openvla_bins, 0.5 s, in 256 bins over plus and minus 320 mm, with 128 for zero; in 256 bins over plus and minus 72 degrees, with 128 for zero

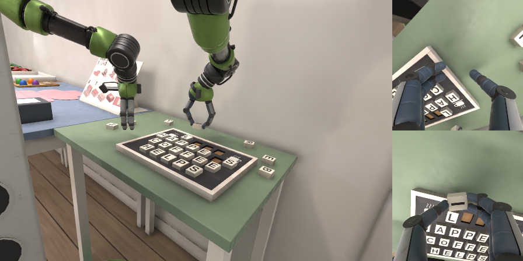R 9 -29 788, -8 93 35, 95 18 -25, 31, tips 0 -24 144, 12 24 146, -12 24 146. L -229 -27 713, -6 95 30, -21 -31 93, 44, tips 0 31 145, 12 -30 146, -12 -30 147. Base. Camera 296, 9 -94 -32

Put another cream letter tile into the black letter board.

127 135 109 142 60 99 32 128 128 128 128 128 128 128 129 128 105 120 153 133 70 109 89 128 128 128 128 128 128 128 128 128 128 128 128
